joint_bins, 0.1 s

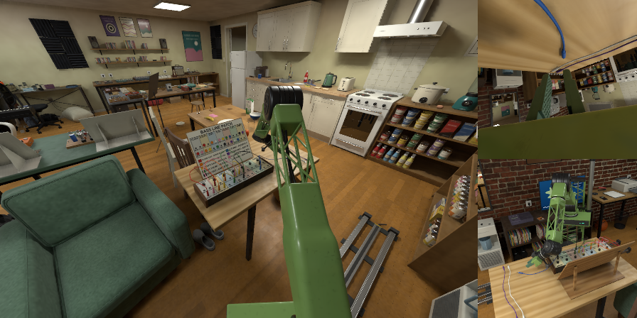R joints -1 52 84 -59 61 -54, 995 -163 866, 4 -74 -67, 100 5 0, 22. Torso joints 554. Base. Head -2 35. Camera 28 192 1493, 82 -3 -57, -3 -100 0

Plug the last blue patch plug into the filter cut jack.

130 134 123 123 133 130 53 128 128 128 128 128 128
